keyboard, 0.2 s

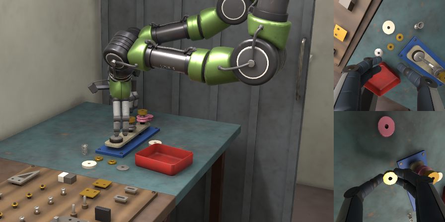R -130 502 1603, 13 99 -11, 76 -17 -62, 19, tips 0 -19 144, 12 17 144, -12 18 145. L -117 453 1287, -1 100 0, -15 0 99, 33, tips 0 26 145, 12 -25 147, -12 -25 147. Base. Camera 560, 1 30 95, 100 -2 0

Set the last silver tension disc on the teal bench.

R> x16 L> a10 r18 w41 x1
